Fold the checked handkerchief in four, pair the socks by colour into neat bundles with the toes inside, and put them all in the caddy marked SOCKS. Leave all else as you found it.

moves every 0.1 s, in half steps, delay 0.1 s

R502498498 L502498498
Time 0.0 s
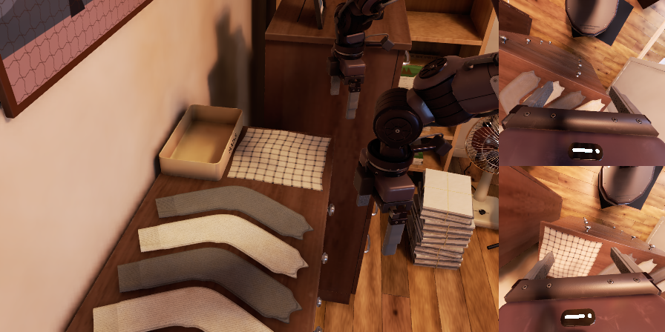C536 R557642502500600500516500401110e630556513 L554641395500600500516500401110e613536349

hold
R504500499
R506504499498500502500
R508506500494500501500
R508510500491500502500
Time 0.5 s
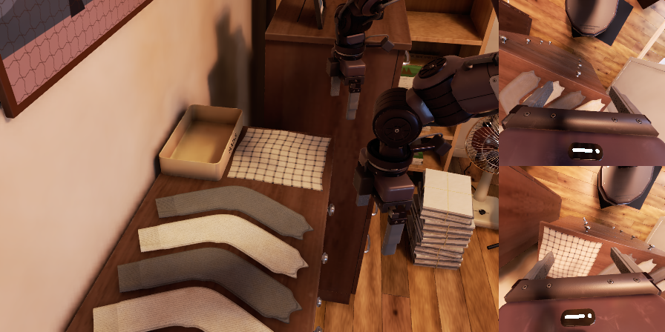C536 R558643502500600497516497401110e631557514 L554641395500600500516500401110e613536349

R509514498491500502500e507526516
R511518496489500502500e508532520
R509522494487498501500e508534520
R509526488485496503500e508538520
R508532481485496503500e508542520
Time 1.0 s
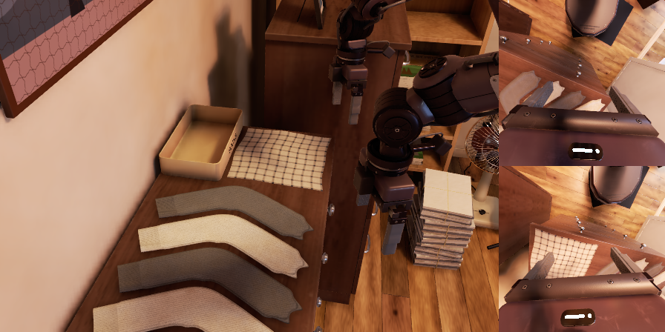C536 R559648501498599487517488402110e633563518 L554641395500600500516500401110e613536349

R505534475483494504500e504550521
R505536466481490504500e500556520
R501538457479488504500e494560519
R497540446479486504500e486566517
R495538438480482506500e481562512
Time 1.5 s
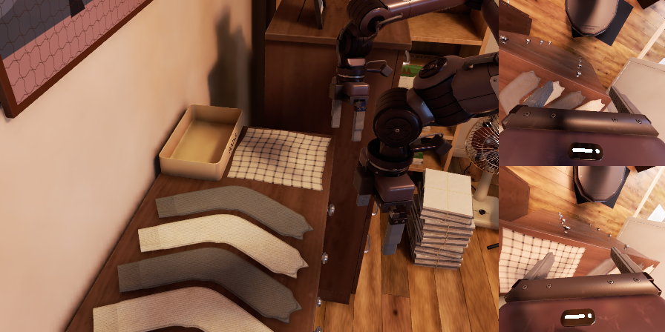C536 R559659493497595469526471408110e635576523 L554641395500600500516500401110e613536349

R493534429480478506500e474562509
R491530418480476506500e464562505
R488526412482472506500e455556501
R489522408484468509500e448550495
R490518404486466509500e447550491
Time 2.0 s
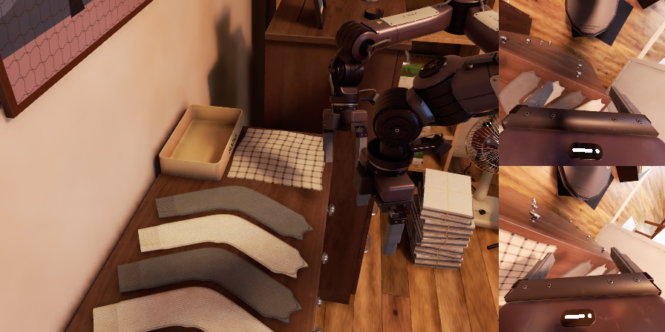C536 R556668472501588452548458423110e628592525 L554641395500600500516500401110e613536349

R490510404488466510500e439542487
R491506408492464510500e436530482
R492502412495462513500e433512478
R495498417499460514500e428500474
R497496426503460513500e429488468
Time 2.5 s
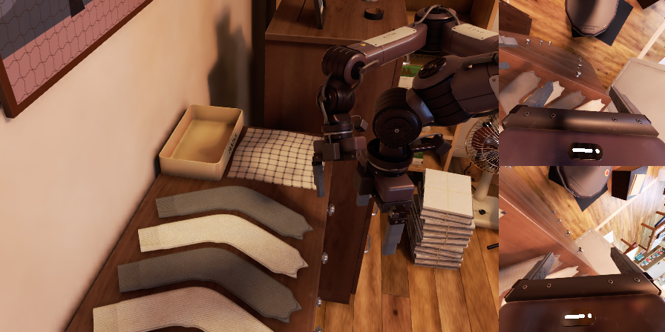C536 R553670447511584447575458449110e612601521 L554641395500600500516500401110e613536349

R497494438505460513500e431482467
R496492450509462516500e442474465
R496492460511464517500e448466466
R494492472513466515500e451456463
R492490482515468515500e457454462
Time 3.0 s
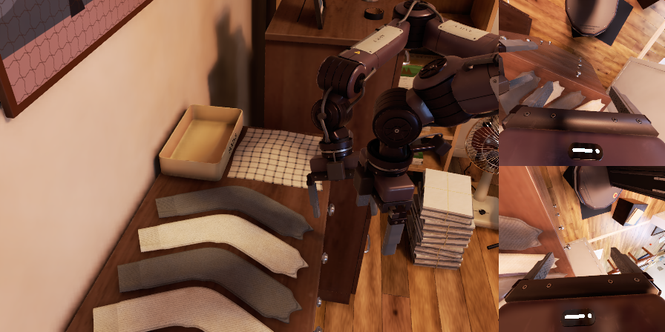C536 R551669432516590459594473478110e595595512 L554641395500600500516500401110e613537349

R490490492517470516500e463452461
R487490501519474514500e469450463
R483486511519478514500e477448464
R483484515519480514500e483448466
R482484519518482512500e487450466
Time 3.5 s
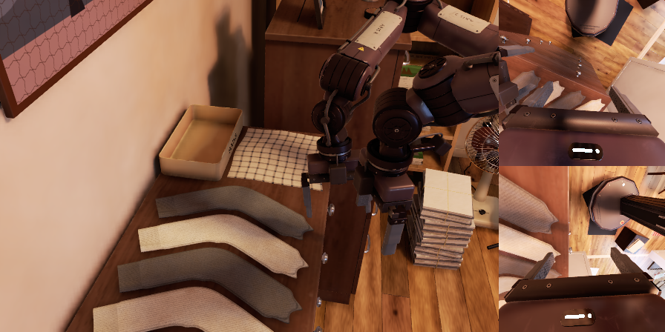C536 R546667433511597479599488499110e587581503 L554641395500600500516500401110e613536349

R481484521518486512500e492456472
R483482521516488512500e495460474
R485482521514490509500e497464477
R488484520513492507500e498470479
R490488516511494506500e498478481
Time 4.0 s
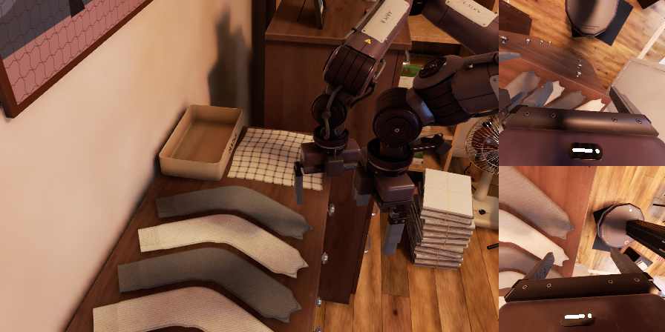C536 R541662439503600495599497511110e586569496 L554641395500600500516500401110e613536349

R492488510507496506500e499484487
R497490505505496503500e498488489
R500496502
R502498500
hold
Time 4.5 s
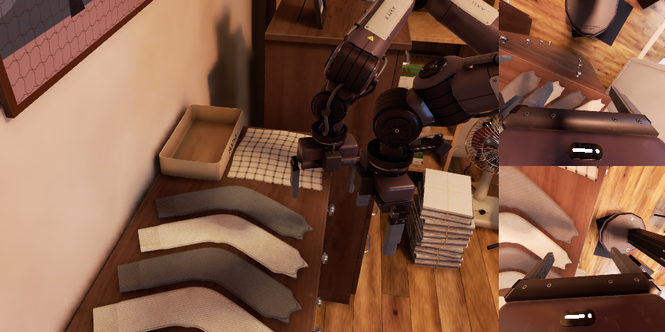C536 R539661442500600500599500514110e586565494 L554641395500600500516500401110e613536349

hold
hold
hold
R505498497
R507496495
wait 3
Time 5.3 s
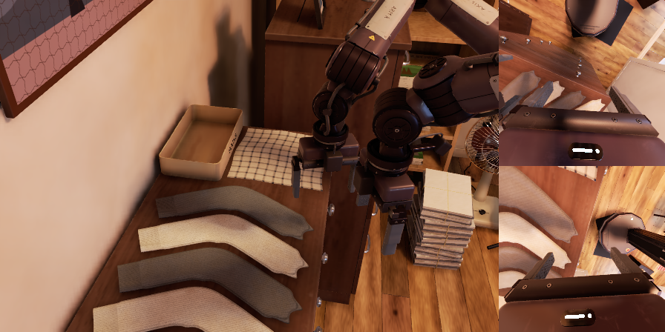C536 R540660441500600500599500514110e586565494 L554641395500600500516500401110e613536349

B501499499
B504493494
L502500498 B508484487
B513474479
B518465472
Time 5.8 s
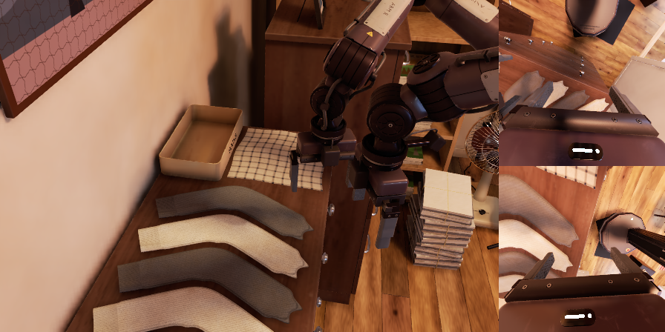C536 R538660450500600501599500510110e585565502 L550641403500600500512501401110e607537357

B521457466
B524452461
B525449458
B526446456
B526446456
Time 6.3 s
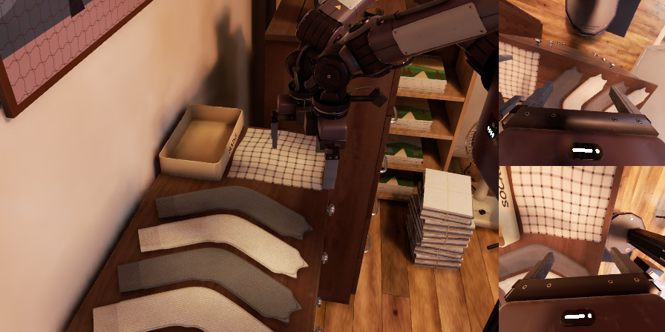C536 R530661490501600500600499497110e585565530 L537642442500600500499500400110e590537383

B526447457
B524450459
B522455463
R503498495 B519461468
B516469475
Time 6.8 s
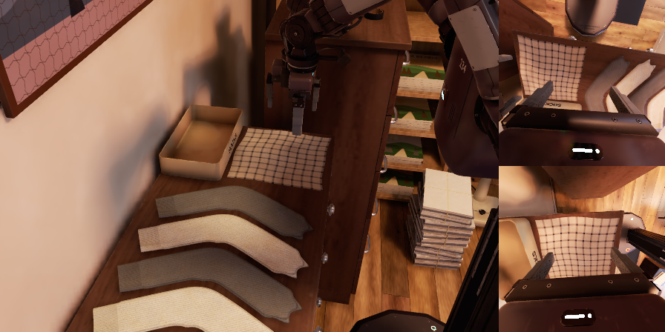C536 R530661539500600499598499481110e592565573 L528642491500600499482499402110e569536427

B512478482
B507487489
hold
hold
hold
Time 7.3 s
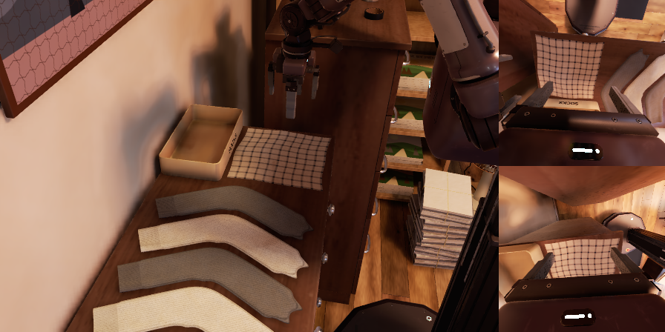C536 R531660549500600500597500477110e593565581 L528641501500600500479500402110e566536436

hold
hold
L501500504500456500500
L502498498500412500500
L501498494500396500500
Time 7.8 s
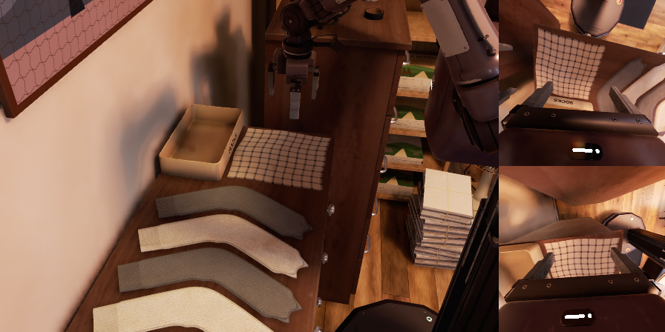C536 R531661549500600500597500477110e594565581 L528641501500600500501500400110e565537436

L502498492500394500500
L501498494500394500500
R503498497 L502500498500396500500
R502498498 L502500500500396500500
L502498498500396500500
